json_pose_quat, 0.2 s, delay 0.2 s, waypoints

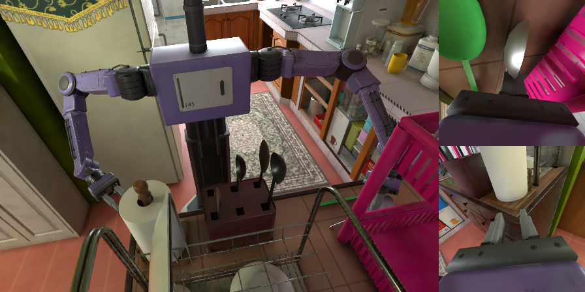R 326 -355 68, 72 65 -24, 67 -74 0, 34. L 509 492 31, 48 -37 -79, 87 8 49, 1. Camera 889 -53 772, -74 8 -67, 17 98 -6
{"right": {"position": [0.326, -0.355, 0.068], "rotation": [0.220, -0.735, -0.282, -0.575], "gripper": 0.034}, "left": {"position": [0.509, 0.492, 0.031], "rotation": [0.318, 0.675, 0.664, 0.042], "gripper": 0.001}}

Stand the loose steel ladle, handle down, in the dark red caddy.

{"right": {"position": [0.327, -0.354, 0.069], "rotation": [0.218, -0.735, -0.279, -0.578]}, "left": {"position": [0.500, 0.494, 0.055], "rotation": [0.313, 0.676, 0.666, 0.034], "gripper": 0.003}}
